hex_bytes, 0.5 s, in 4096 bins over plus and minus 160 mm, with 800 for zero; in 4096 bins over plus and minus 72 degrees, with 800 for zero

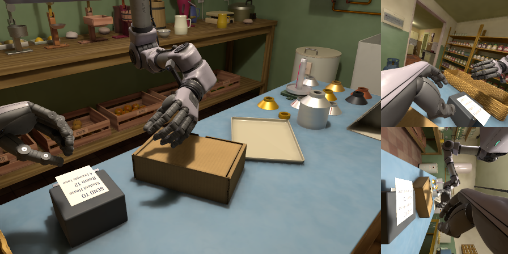R -228 284 438, 82 56 -14, 34 -28 90, 10, tips 15 34 124, 22 59 125, 5 59 125, -12 60 121, -31 61 109. L -85 308 578, -72 52 -46, -36 28 89, 50, tips 15 -14 124, 23 -79 126, 5 -80 125, -14 -80 121, -35 -81 110. Base. Camera 471, 0 46 89, 100 0 0

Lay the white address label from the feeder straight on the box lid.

800800800800800800E5180080080080080080080080080080080080080080080080080080080080080079D8008008008008008008008008008008008008008008009F72DF92B
